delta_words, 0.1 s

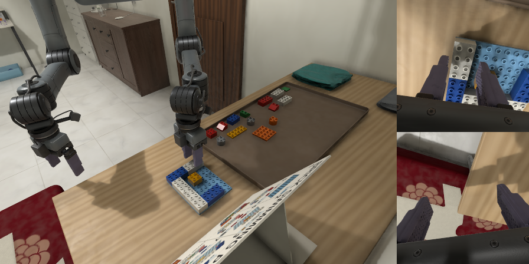R -442 481 493, 0 100 0, 91 1 -41, 94. L -55 507 526, 0 100 0, 64 0 -77, 41. Base. Camera 560, -5 61 79, 100 7 0

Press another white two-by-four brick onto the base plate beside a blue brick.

R right 0 L right 22 up 14 away 7 ccw 3 open 35 B500500500
